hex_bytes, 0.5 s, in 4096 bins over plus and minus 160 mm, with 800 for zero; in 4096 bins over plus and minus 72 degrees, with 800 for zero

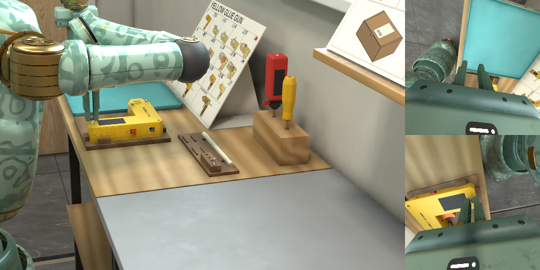R -259 544 1515, 0 100 -1, -95 0 -30, 8. L -336 456 1795, 0 100 0, 96 0 29, 25. Base. Camera 616, 1 36 93, 100 -2 0

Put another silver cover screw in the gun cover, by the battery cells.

8027FC850800800800EF1800800800800800800C6A800800800
